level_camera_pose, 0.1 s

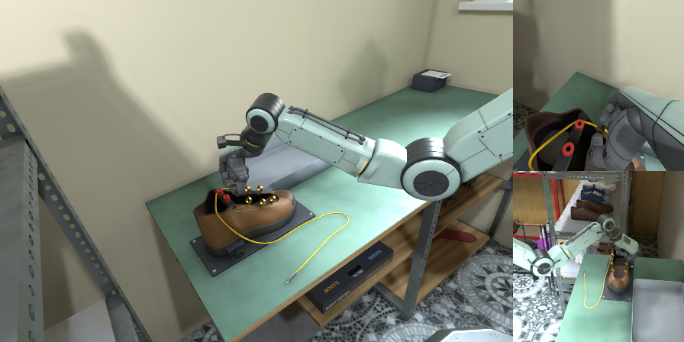R -128 490 661, -17 96 -23, -48 12 87, 12, tips 22 35 129, 23 79 130, 8 53 88, -14 49 78. Base. Camera 622, -7 55 84, 99 13 0
R468623415483596477452512587012t500500500i500500500m500500500r500500500 B500500500

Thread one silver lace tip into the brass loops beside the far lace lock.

R469624416477593472449513585011m500500501r500500501
